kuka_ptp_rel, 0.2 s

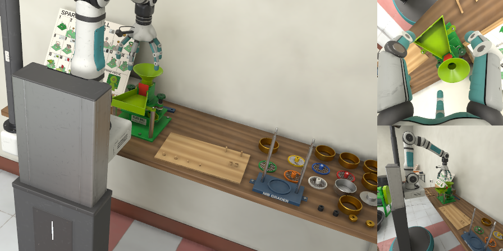R joints 0 -7 119 0 66 1, 449 4 333, 1 0 -100, 100 -2 1, 151, tips 0 -84 147, 80 -26 147, 49 67 147, -49 68 146, -80 -26 147. Torso joints 703. Base. Camera -1106 -655 1119, 82 22 -53, 34 -93 13

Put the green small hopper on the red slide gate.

PTP_REL {A1 -0.01, A2 -0.45, A3 0.26, A4 0.00, A5 0.20, A6 0.02}
